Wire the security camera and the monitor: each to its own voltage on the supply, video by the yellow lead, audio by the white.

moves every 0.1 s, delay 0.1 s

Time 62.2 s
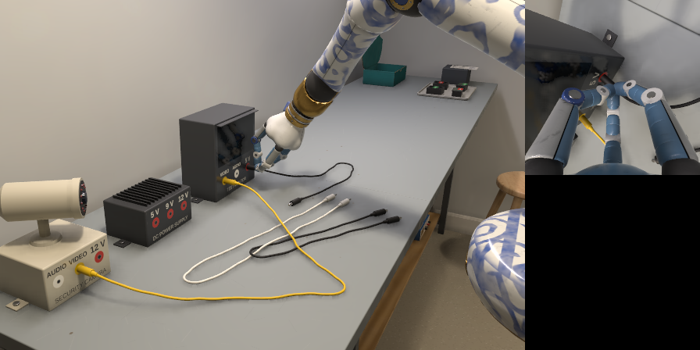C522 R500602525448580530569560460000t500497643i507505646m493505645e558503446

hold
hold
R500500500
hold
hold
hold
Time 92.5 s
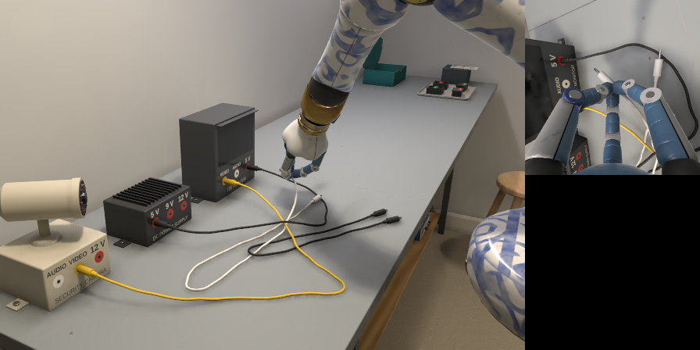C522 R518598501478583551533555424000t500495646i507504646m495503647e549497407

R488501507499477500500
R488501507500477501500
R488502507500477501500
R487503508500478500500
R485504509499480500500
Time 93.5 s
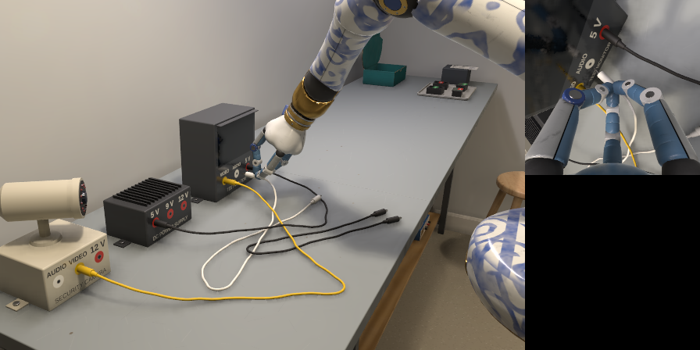C522 R500601510452584526574555460000t500495645i507503646m495503647e550502429

hold
R500499500
hold
R500500500500499501500
R499500501500498500500
R499501502500497499500
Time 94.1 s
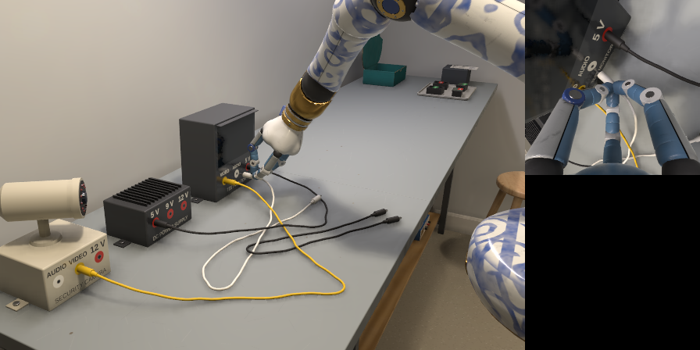C522 R500602511451583526573555461000t500495645i507503646m495503647e550504430

R497501502
R496500502
R496500502
R496499502
R495499503
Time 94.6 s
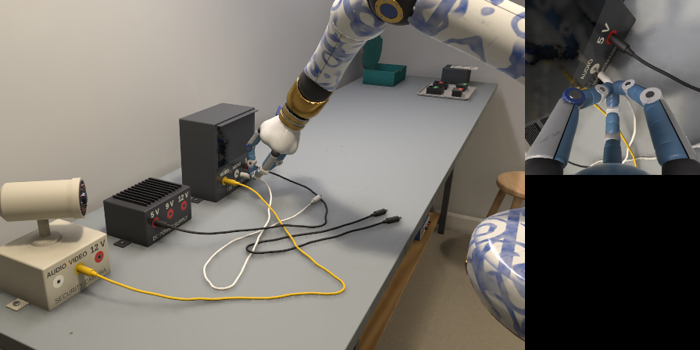C522 R498602512451584525575555463000t500495645i507504646m495503647e550505432

R493499503
R492499503m528483475
R493499503
R494499503i473484477m528482475
hold
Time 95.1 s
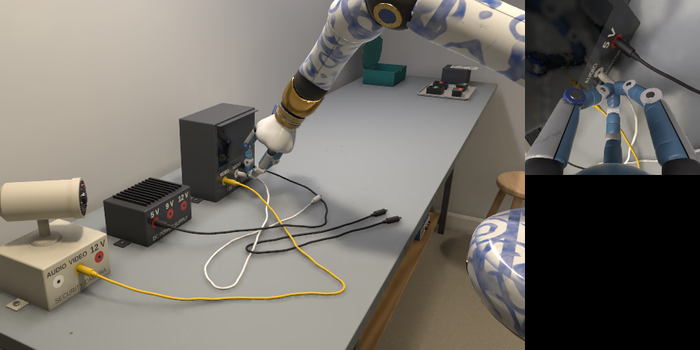C522 R496602513452584524575554462000t500496645i507505647m495505647e549507432

hold
R495499502
R493499502
R492499502
R492500503
R494499503500499501500
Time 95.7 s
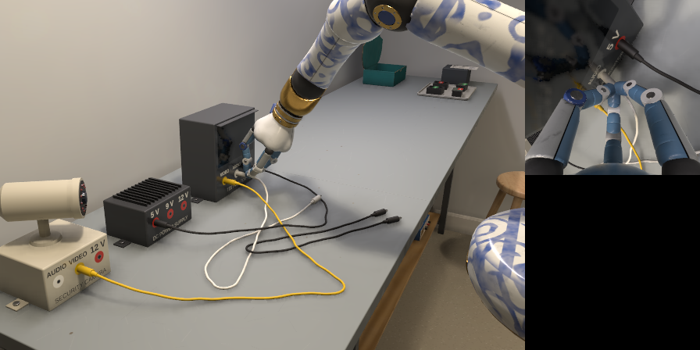C522 R495601513452584524575554462000t500497645i507506647m495506647e549507432

R493499503
hold
hold
R496500500
R500501498
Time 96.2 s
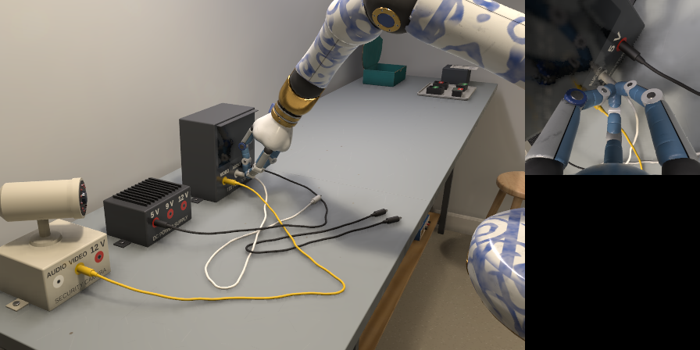C522 R495602513452584524576554463000t500498644i507507647m495507647e549508433

R501501498e499500496
R502501498e499500497
hold
hold
hold
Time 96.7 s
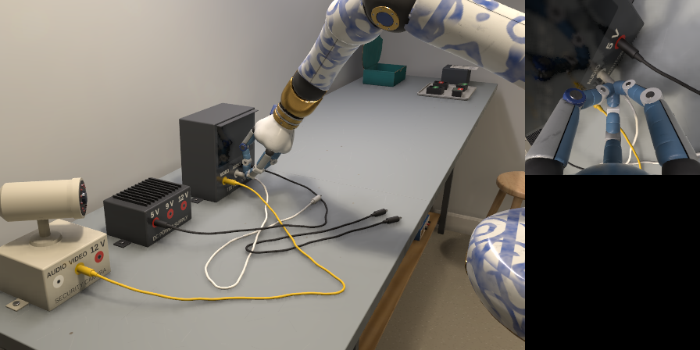C522 R495602513451584524575555463000t500496645i507504646m495504647e549507432

Rt500517489i476486480m525484479
Rt500504495i489494490m510493490
Rt500488500i505503498m493503498
Rt500483501i512507500m486507500
Ri513509502
Ri510506502
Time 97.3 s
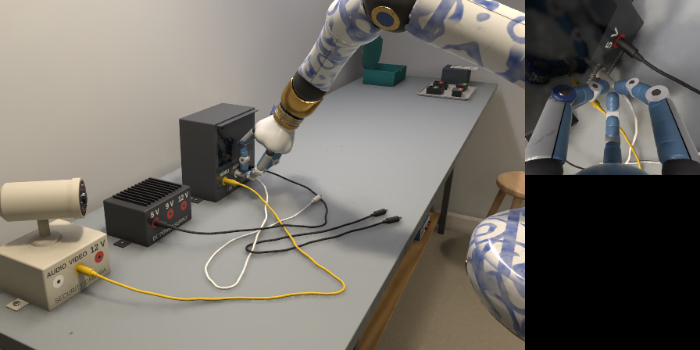C522 R495602513451584524575555463014t500483645i513507645m488507645e549507432

Ri504502501
hold
R503496498
R508490496i499500500
R514482491500503500500
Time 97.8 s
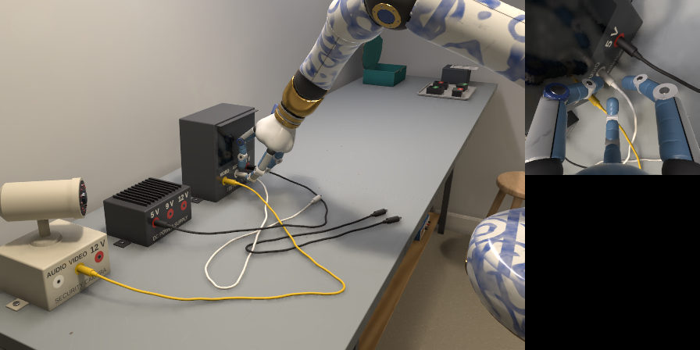C522 R496601512451584524575555463028t500478646i520511647m481511647e549507432

R520476487500508500500
R521477485500515500500
R518483487500522500500
R514489488500526499500
R512493489500527499500
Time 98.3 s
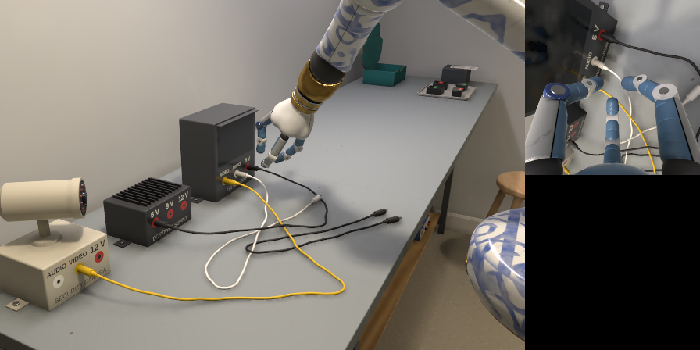C522 R506590506458583536562555444027t500478646i519511646m481511647e552494420

R511495490500528499500e489511461
R511496489500528500500e485521458
R511497489501527500500
R512499490501528499500
R511502490500528499500
